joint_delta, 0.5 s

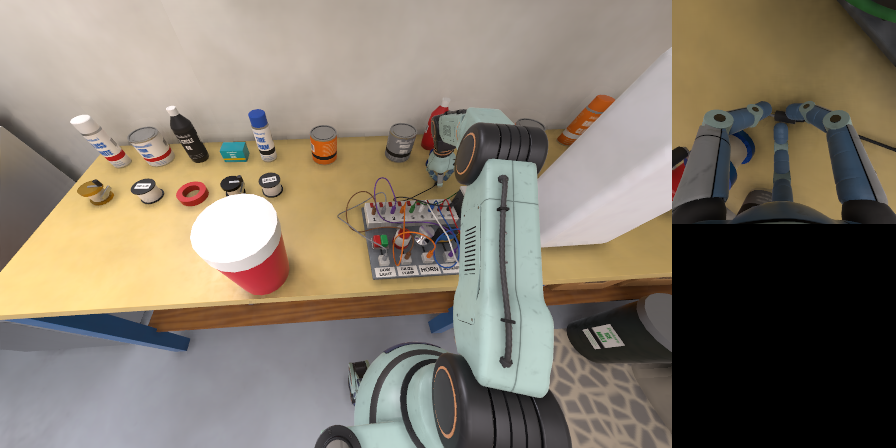R joints 16 56 58 -18 54 -105, 646 -252 21, 5 -30 -95, -15 94 -30, 20, tips 0 -25 147, 14 3 144, -14 3 145. Torso joints 317. Base. Head -5 55. Camera 41 204 639, 57 -5 -82, -9 -100 0

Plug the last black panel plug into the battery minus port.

R438434602326480673508t500502500i505507502m495507502
